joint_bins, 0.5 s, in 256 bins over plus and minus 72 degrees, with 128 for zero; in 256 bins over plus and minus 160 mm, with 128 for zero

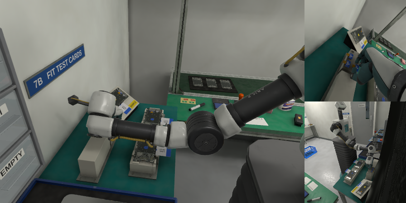R joints 42 -5 52 -45 -88 94, 603 -303 85, 15 -8 -99, 1 -100 8, 7, tips 18 32 107, 18 62 108, 7 44 74, -10 40 66, -21 39 60. Torso joints 418. Base. Camera 342 310 594, 11 -85 -51, -99 -16 4

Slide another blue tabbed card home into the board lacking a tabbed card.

128 128 126 128 129 129 17 127 128 127 128 128 128 128 128 128 128 128 128 128 128 128 128 128 128 128
